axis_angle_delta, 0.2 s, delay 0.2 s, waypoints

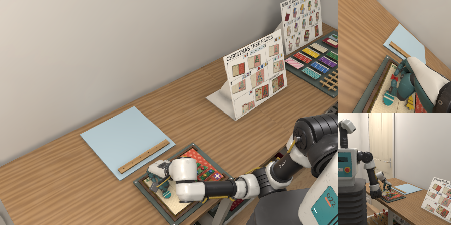R 366 -362 17, -2 4 -100, 48 -88 -5, 7, tips 17 31 106, 18 60 108, 7 45 63, -10 43 56, -22 41 51. Base. Camera 530 229 1008, -20 -68 -71, -98 19 9

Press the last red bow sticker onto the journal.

position: 0.3 -0.6 0.8; gripper: 0.8; thumb: 0.0 0.1 0.0; index: 0.0 0.2 0.0; middle: 0.0 -0.1 0.5; ring: 0.0 0.0 0.3; little: 0.0 -0.1 0.3
base: 0.0 0.0 0.0
